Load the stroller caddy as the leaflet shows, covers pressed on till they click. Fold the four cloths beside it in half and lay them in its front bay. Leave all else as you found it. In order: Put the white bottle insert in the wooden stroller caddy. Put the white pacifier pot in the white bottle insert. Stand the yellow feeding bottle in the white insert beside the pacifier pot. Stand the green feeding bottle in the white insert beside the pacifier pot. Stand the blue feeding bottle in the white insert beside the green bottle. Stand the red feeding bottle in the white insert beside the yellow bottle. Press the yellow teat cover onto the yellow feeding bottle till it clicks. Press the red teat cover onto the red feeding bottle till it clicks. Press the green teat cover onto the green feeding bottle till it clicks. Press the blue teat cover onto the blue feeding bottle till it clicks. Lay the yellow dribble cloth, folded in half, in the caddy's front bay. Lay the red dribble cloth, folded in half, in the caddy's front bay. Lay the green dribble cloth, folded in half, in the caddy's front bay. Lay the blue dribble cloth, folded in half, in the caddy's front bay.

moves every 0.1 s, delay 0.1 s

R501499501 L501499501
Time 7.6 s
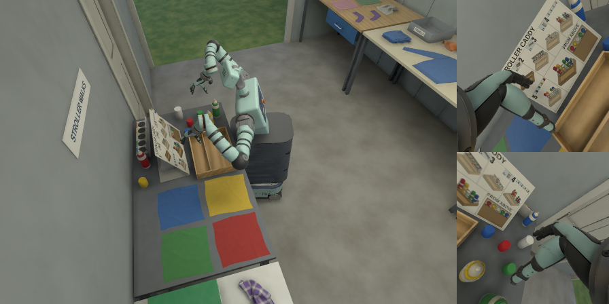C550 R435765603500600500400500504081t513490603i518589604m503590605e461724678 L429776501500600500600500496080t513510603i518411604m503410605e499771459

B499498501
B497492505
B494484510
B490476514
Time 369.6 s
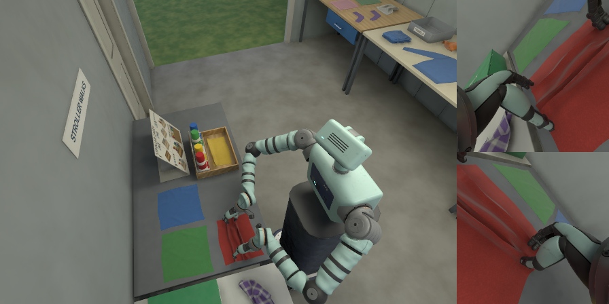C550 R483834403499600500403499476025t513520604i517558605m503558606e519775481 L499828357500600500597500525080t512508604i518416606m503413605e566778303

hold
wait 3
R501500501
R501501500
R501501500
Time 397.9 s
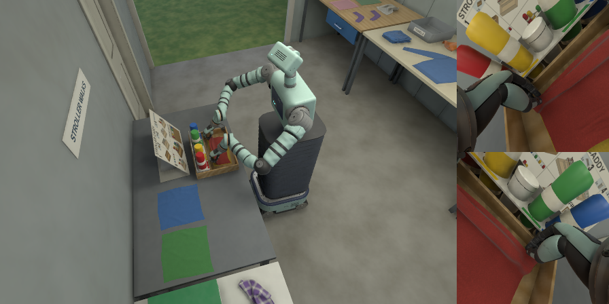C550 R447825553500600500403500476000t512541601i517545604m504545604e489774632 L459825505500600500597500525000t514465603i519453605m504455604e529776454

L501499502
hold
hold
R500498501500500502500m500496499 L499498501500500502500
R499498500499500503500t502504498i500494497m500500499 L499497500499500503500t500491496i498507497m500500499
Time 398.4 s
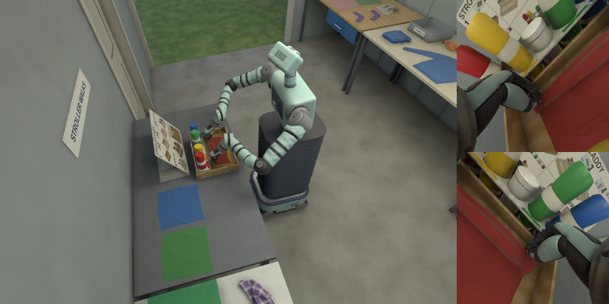C550 R447825553500600500403500476000t512541601i517545604m504545604e489774632 L459826505500600500597500525000t514465603i519453605m504455604e529776454

R499498500499500503500t501492502i500504500m500506501 L499497500499500503500t499503500i499498500m500494501
R499497501499500503500t501483503i500510501m500511501 L499498501499500503500t498512501i499492500m500490501
Rt501483503i500510501m500510502 L499498501t499513502i500491501m500490502
R500499501500500501500 Lm500494501
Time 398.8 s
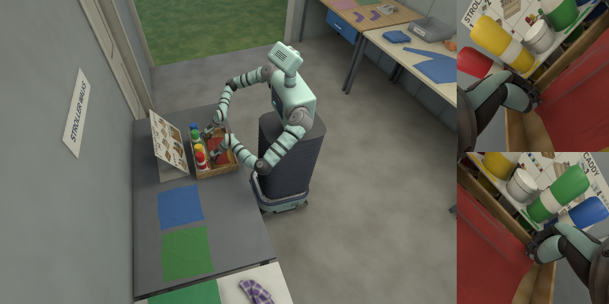C550 R446825553496600499403495476002t513535603i517549604m503550604e490774632 L458825505496600499597504525004t514467603i518451604m504450604e529777454

hold
hold
hold
hold
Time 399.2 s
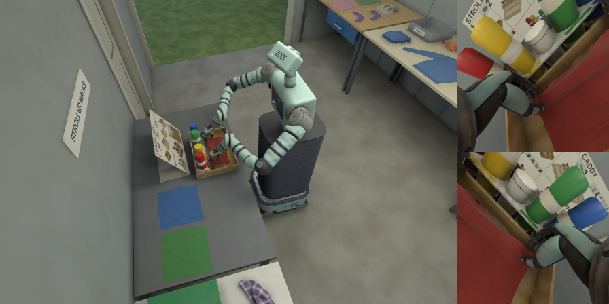C550 R446825552495600499403495476021t513523604i518556605m503556605e490774632 L457825505495600499597505524021t513478605i518444606m504444605e529777454

hold
R503493502 L503493502
R505487502500500499500 L505487503
R506486502 L506485503500501499500
R505487503500500499500 L505486502
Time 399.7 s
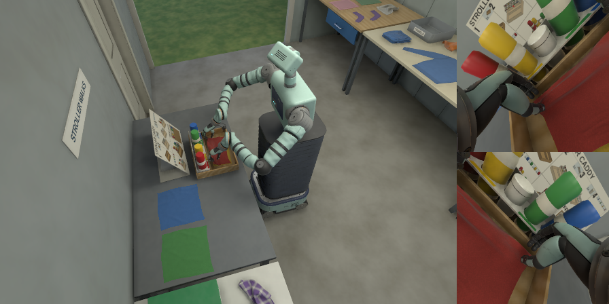C550 R447821553496600499403495476021t513523604i518556605m503556605e489773633 L459821505496600499597504524021t513478605i518444606m504444605e529775453

R503491502 L503491501
hold
hold
hold
R509489502500500499500t500495500i500506500m500506500 L509488502500500499500t500504500i500496500m500496500
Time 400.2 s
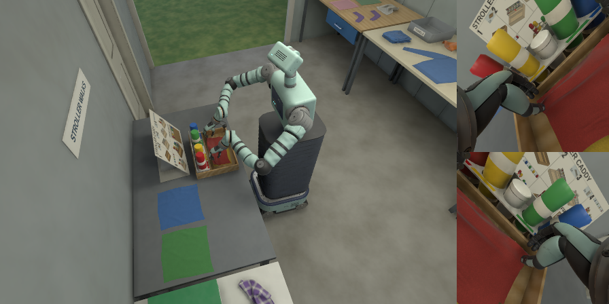C550 R448819553496600499403496476021t513523604i518556605m503556605e489772633 L460819505496600499597504524021t513478605i518444606m504444605e529775452

R517478503t500491500i500510500m500510500 L518477503501499499500t500509500i500491500m500490500
R520474502500501499500 L521474504501499499500m500491500e503489489
R520475502500501498500t500494500i500505500 L520474503500500498500
R517477502501500498500 L517476503
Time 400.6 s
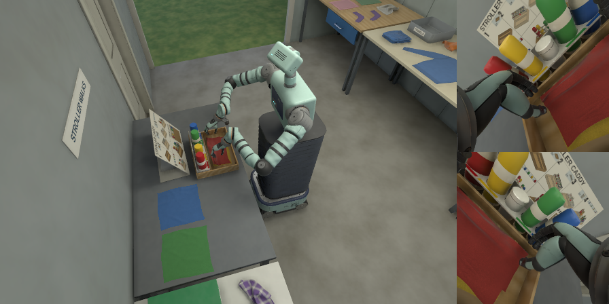C550 R455810553498600499403498476037t513515604i518565605m503565605e488769635 L467810506497600500597502525037t513485605i518436606m504435606e530771448

R515479501e493487496 L514479503
R514480501500500499500 L513480502500500499500
R513481501 L513480502500500498500
R508488501 L508487502
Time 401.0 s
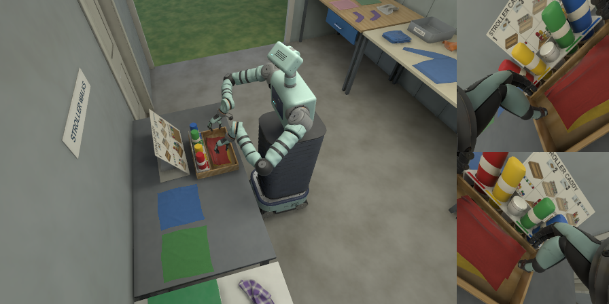C550 R461802553499600499403499476040t513513604i518565605m503566605e486765635 L472802506498600500597501524039t513486605i518435606m504434605e530768446

R503495501
hold
hold
hold
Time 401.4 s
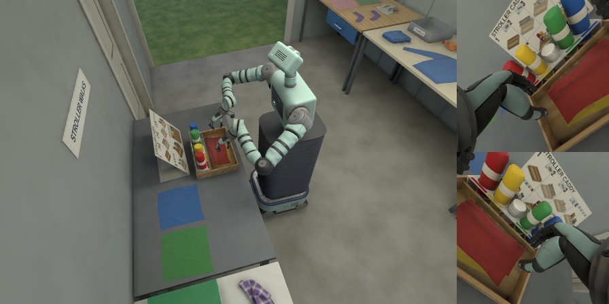C550 R463799553499600499403499476040t513513604i518565605m503566605e486763635 L474799506500600500597500524039t513486605i518435606m504434605e529766446

B501504500
B502510500
B502517500
B503524501
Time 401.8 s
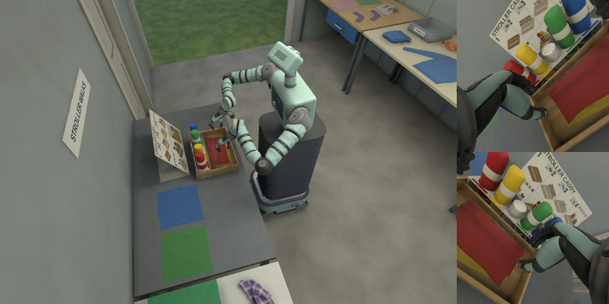C550 R463799551500600499403499476040t513513604i518565605m503566605e486763630 L474799504500600500597500524039t513486605i518435606m504434605e530766441

L502499499 B505531501
B506538501
B507543501
B508548501
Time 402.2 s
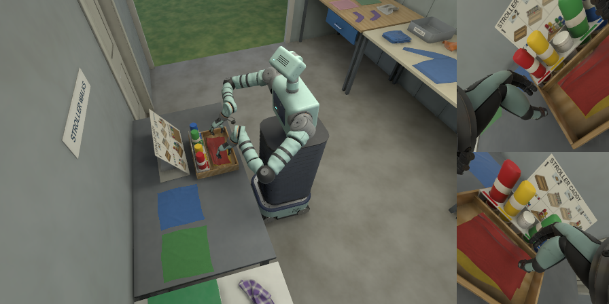C550 R464799535500600499403500476040t513513604i518565605m503566605e487763613 L476799489500600500597500525039t513486605i518435606m504434605e532766424

R502498498501500500500 B508554501
B509559501
B510562502
B510565502
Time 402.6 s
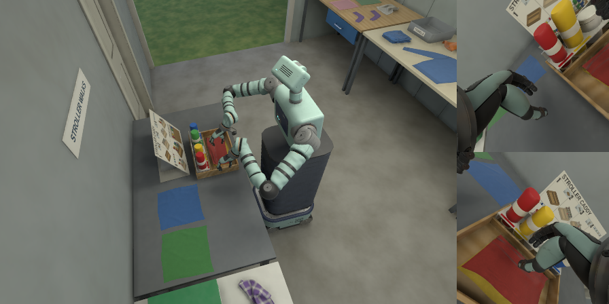C550 R466799510500600500403500476040t513513604i518565605m503566605e488763586 L478799463500600500597500525039t513486605i518435606m504434605e534765398

B510567501
B510568501
B511569502
B511569502
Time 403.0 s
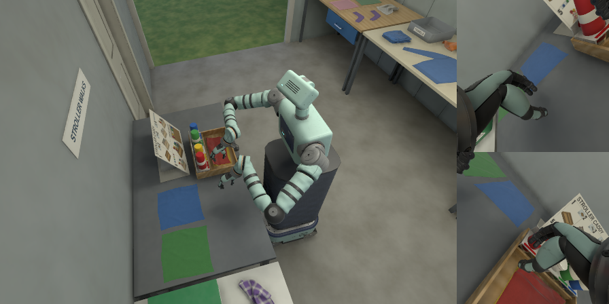C550 R468799479500600500403500475040t513513604i518565605m503566605e490763555 L481799432500600500597500525039t513486605i518435606m504434605e537765367

B510568502
B510567502
B510565501
B510561501
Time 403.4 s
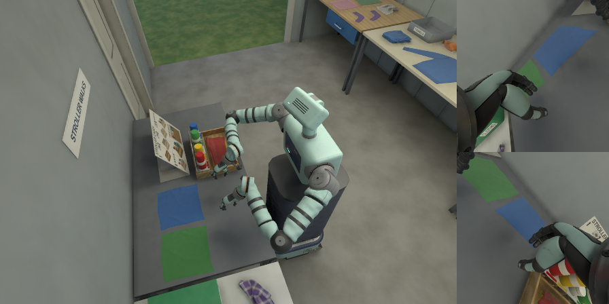C550 R471799447500600500403500475040t513513604i518565605m503566605e493763524 L484799401500600500597500526039t513486605i518435606m504434605e541765337

B509557502
B508553501
B507549501
B507543501
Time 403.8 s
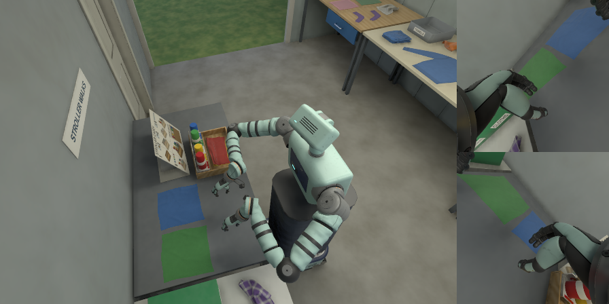C550 R474799421500600500403500474040t513513604i518565605m503566605e495763500 L486799375500600500597500526039t513486605i518435606m504434605e543765312

B506537501
B505531501
B504524500
B502517500
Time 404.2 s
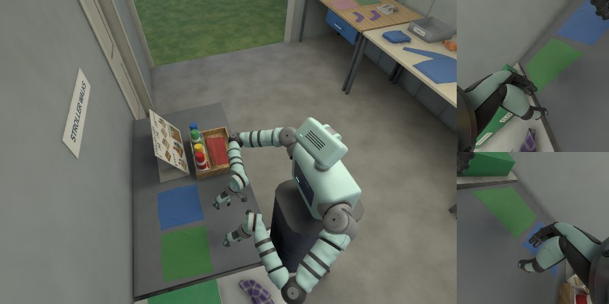C550 R475799406500600500403500474040t513513604i518565605m503566605e496763488 L488799360500600500596500526039t513486605i518435606m504434605e545765300

B501510501
hold
hold
hold
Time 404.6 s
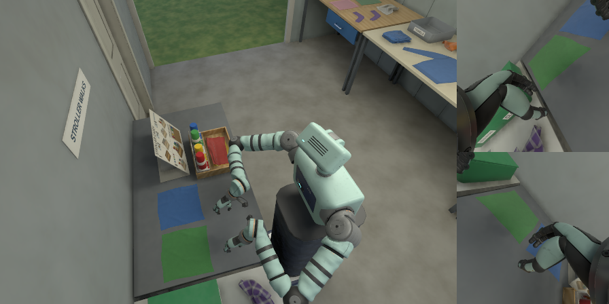C550 R476799401500600500403500474040t513513604i518565605m503566605e496763483 L489799355500600500596500527039t513486605i518435606m504434605e545765295

hold
hold
hold
R501502500e499504499 L501502500e499503500
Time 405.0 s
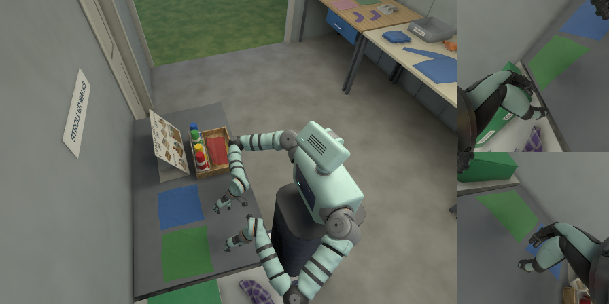C550 R475799402500600500403500474040t513513604i518565605m503566605e496763483 L488799355500600500596500527039t513486605i518435606m504434605e545765295

R501510501e497512499 L501510501e497510499
R500519501500500499500e495520499 L500519501e495518497
R500524500e494524499 L500524500500500499500e494522497
R500525500e494524499 L500525500e494522497
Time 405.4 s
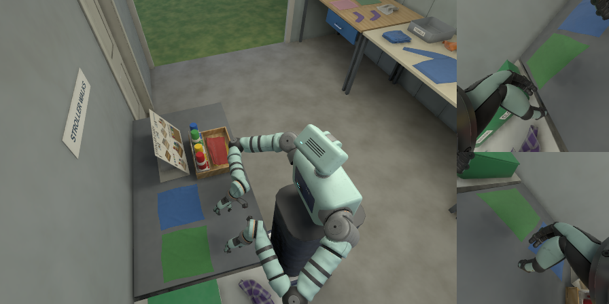C550 R476805402501600500403501474040t513513604i518565605m503566605e495768483 L488804355500600500596500527039t513486605i518435606m504434605e544770295

R501521500e493522499 L501520500e493519497
R502518500e492520499 L502517500e493518496
R502515500e491518498 L502515501e492516496
R502509501500500501500e489513498 L501510501500500501500e489511495
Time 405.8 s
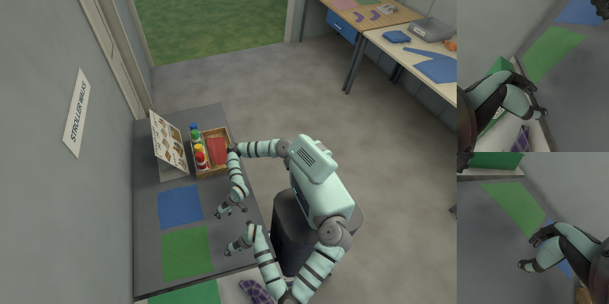C550 R475816402501600500404501474040t513513604i518565605m503566605e491780482 L488816355501600500596499527039t513486605i518435606m504434605e540781293

Re492504499 L501502500e492502496
R501498500 L501497500e497497499
hold
hold
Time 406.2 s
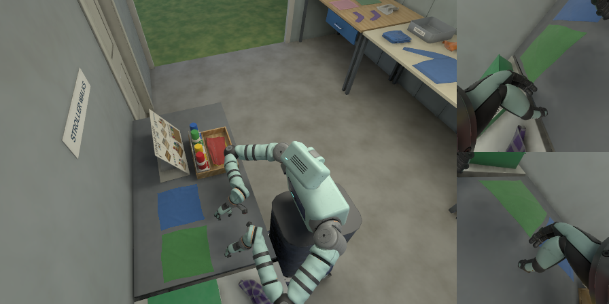C550 R475818402500600500403500474040t513513604i518565605m503566605e489781482 L488817355500600500596500527039t513486605i518435606m504434605e538780292

hold
R484500496500501500500 L482501495500501500500
R467500491 L465501490
R462500489500501500500 L460500488500502500500
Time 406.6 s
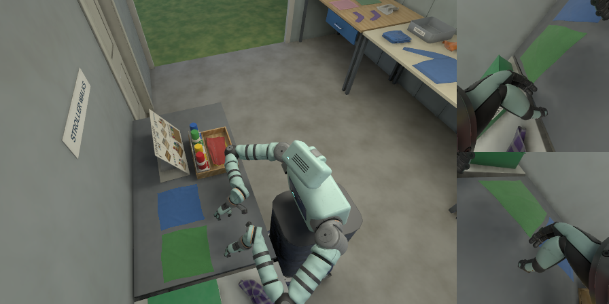C550 R471818401500600500403500475040t513513604i518565605m503566605e489781481 L483818354500600500597500526039t513486605i518435606m504434605e537781293

R462500490500502501500 L460500488500502501500
R463499490 L460500489500502502500
R463499491499502501500 L460500489
R463500491 L460499488500502501500
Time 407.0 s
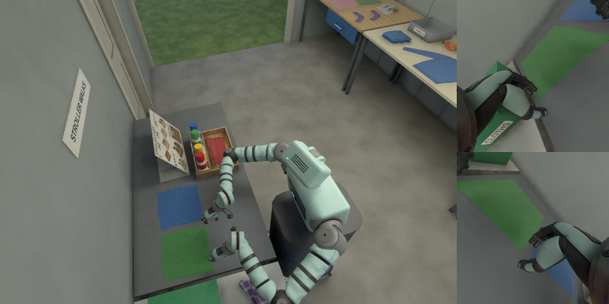C550 R453818396500600501403500477040t513513604i518565605m503566605e487781475 L464819349501600500597499523039t513486605i518435606m504434605e534781297

R462500490500501501500 L460499488500502501500
R463499490500502501500 L460500488
R464500490 L461501488500502502500
R467505491499501501500 L465505490
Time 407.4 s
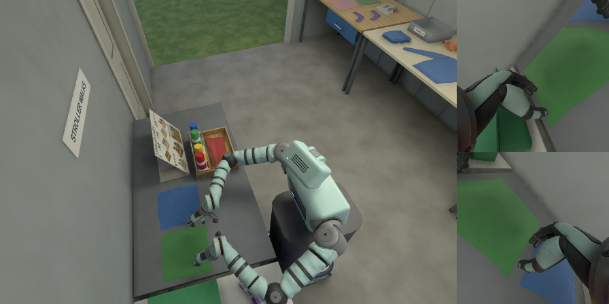C550 R436819392501600501402501480040t513513604i518565605m503566605e485780466 L446819344501600500598499521039t513487605i518435606m504434605e527780304

R470510492 L469509491
R471512492499501502500 L471512492499501501500
R474513493 L472513493
R483517495 L482517495
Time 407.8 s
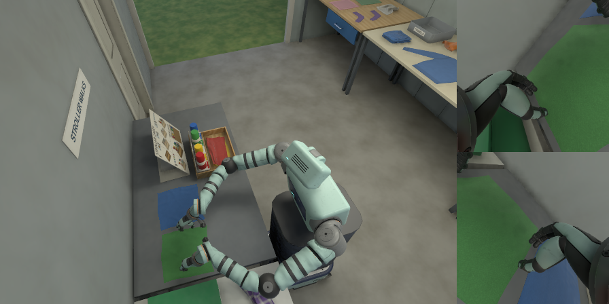C550 R422824389500600500402500481040t513513604i518565605m503566605e485780456 L431825341501600500598499519039t513487605i518435606m504434605e521780315

R493519498500500501500 L493518498
R499512500 L499512499
hold
L502498501500500501500
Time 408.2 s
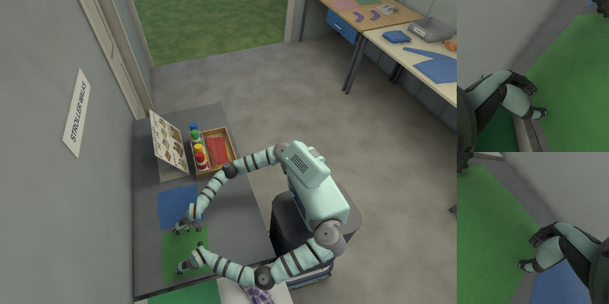C550 R418831388500600500402500481040t513513604i518565605m503566605e486782453 L427831340500600500598500519039t513487605i518435606m504434605e521782318

hold
hold
L501499500
hold
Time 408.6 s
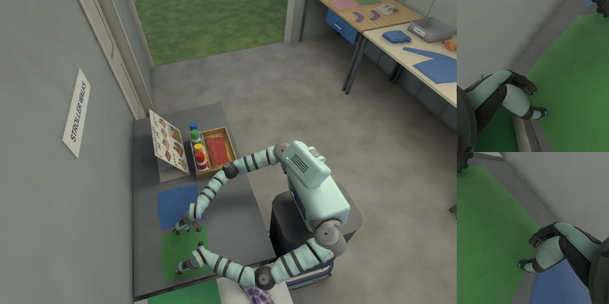C550 R418831388500600500402500481040t513513604i518565605m503566605e486782453 L428831340500600500598501519039t513487605i518435606m504434605e521782317

R502498499
hold
hold
hold
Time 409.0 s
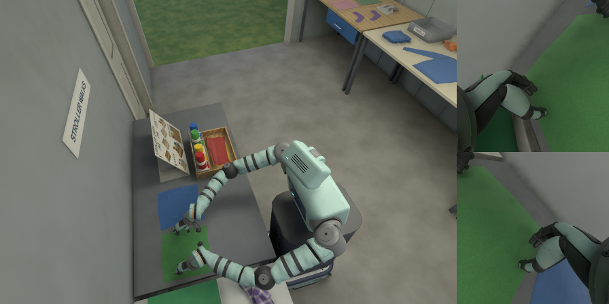C550 R418831387500600500402500481040t513513604i518565605m503566605e486782452 L427831340500600500598501519039t513487605i518435606m504434605e521782318

R502502501 L502501500
R503506501 L503504500
R503508501 L503506501
R503507502 L503506501
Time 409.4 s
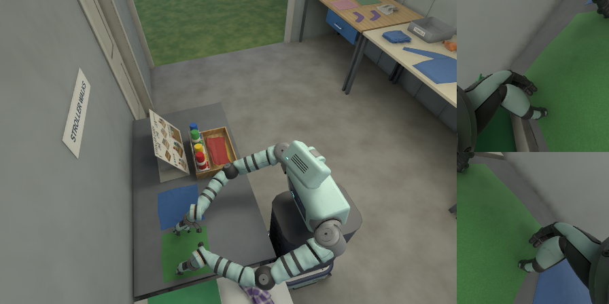C550 R419833387500600500402500481040t513513604i518565605m503566605e487783452 L428833340500600500598501519039t513487605i518435606m504434605e521783318

R502504502
hold
R502498500
L502499500
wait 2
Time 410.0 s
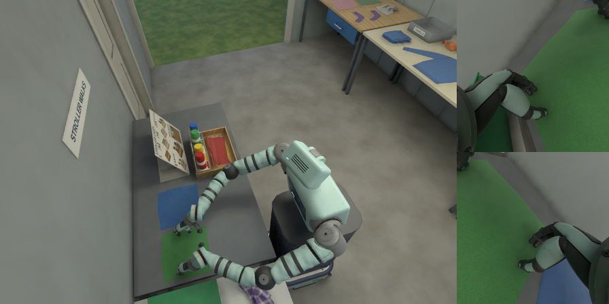C550 R419835388500600500402500481040t513513604i518565605m503566605e487784453 L428834340499600500598501519039t513487605i518435606m504434605e521784318

hold
R501500500 L502500500
L502501500
L502502501
Lm499501500
R501501500
hold
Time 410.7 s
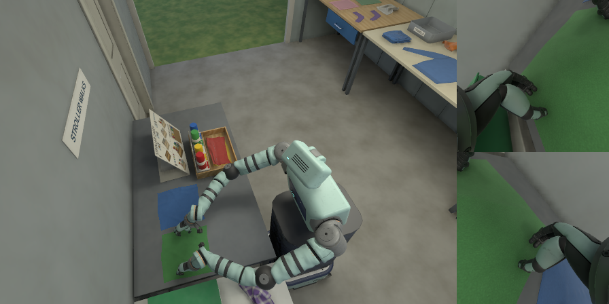C550 R419835388499600500402499481040t513513604i518566605m503566605e487784452 L428835340499600500598501519039t512486605i518435606m503434605e521784318

Lt500501500m500502500
hold
Rm500499500
Lt501502500
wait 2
R501500501t500506500i500495500m500494500 Lt501495500i500506500m500506500
Rt500511500i500489500m500489500 Lt500489500i500511500m500511500
Rt500504500i500498500m500499500 Lt501496500i500503500m500502500
Rt501512498i500494499m500497499 L502502500t501488498i500507498m500504499
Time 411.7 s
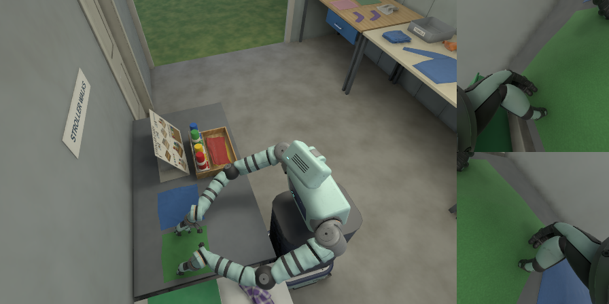C550 R419835388499600500402499481034t512515605i518561605m503562605e487784452 L428834340499600500598501519035t512485605i518438606m503437606e521784318

Rt502518495i500491497m501495498 Lt502482495i499513496m500506498
R500501500t502519495
Rt501512497i500493498
Rt500506499i500496500m500496500 Lt500494499i500504500m501505500
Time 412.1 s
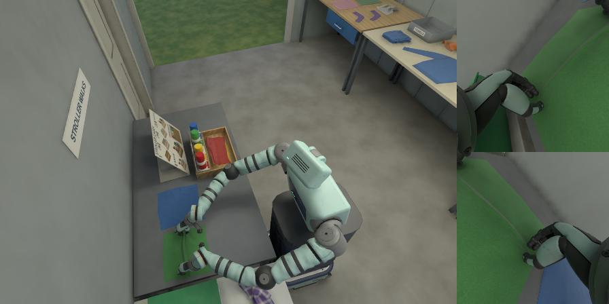C550 R419836388500600500402500481008t514533601i518551603m504556604e487784452 L428835340499600500598501519008t514467601i517451602m503443604e521784318

Ri500497500 Lt500497500
R502498500t500503500i500496500m500496500 L502498500500500500500t498511504i501493503m500497501
Rt500504499i500496499m500496499 Lt499507503i500496502m500500501
R501498501t500504499i500496499m500496499 Lt500499500i500501500m500502500
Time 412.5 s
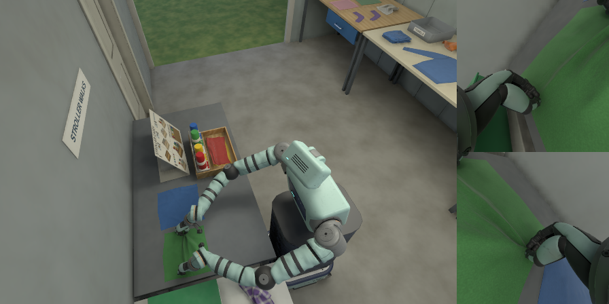C550 R419836388499600500402499481002t514536601i518548603m504553604e487785452 L428835340499600499598501519005t514466601i517451603m504444604e521784318

Rt500505499i500495499m500497500 Lt501488496i500508498m500505499
Rm500497500 Lt501488496m500505499
Lt499509503i500494502m500501501
Rt500502500i499496499 Lt499513504
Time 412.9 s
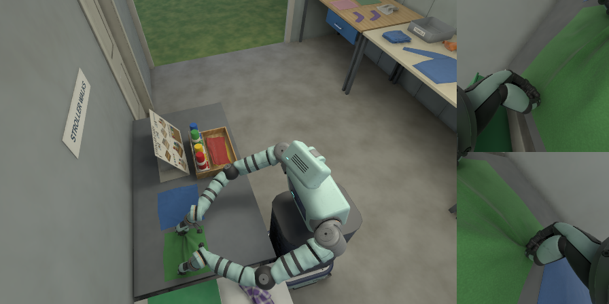C550 R419835388499600500402500481000t514537601i518548604m504549604e487784452 L428835340499600499598501519000t514462601i518454603m504448604e521784318

Rt499500501i499497500m500499501 Lm500498501
Rt499498501i500499500m500500501 Li500494501m500498501
Rt499497501 Lt500504500
Lt500504500i501496500
